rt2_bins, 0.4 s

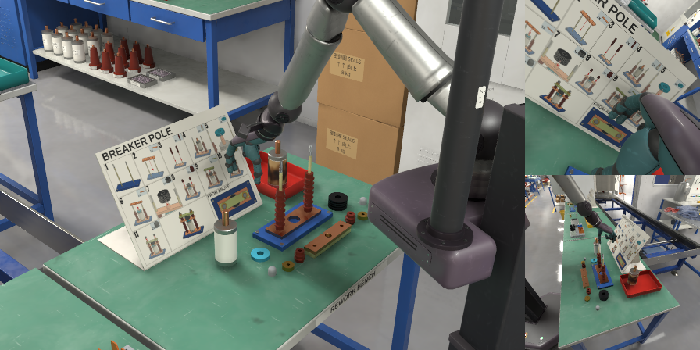R 568 238 988, 0 0 -100, 93 36 0, 71, tips 15 4 125, 23 90 125, 6 90 126, -10 41 66, -21 39 60. Camera -733 795 1756, 80 -37 -48, -42 -91 1

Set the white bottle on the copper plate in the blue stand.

0 77 177 123 128 128 136 66 128 128 128 128 128 128 128 128 128 128 128 128 128 128 128
